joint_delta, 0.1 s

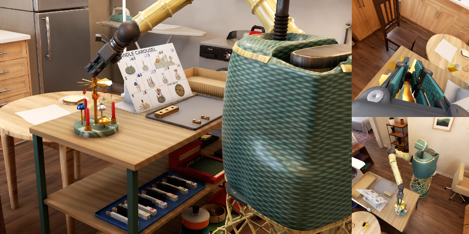R joints 135 2 50 100 83 28 76, 791 241 262, 60 38 -71, 53 -85 0, 16. Torso joints 586. Base. Camera -852 1111 708, 74 -59 -33, -62 -79 2

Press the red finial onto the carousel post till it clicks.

R501502502499508501492484 B500500500
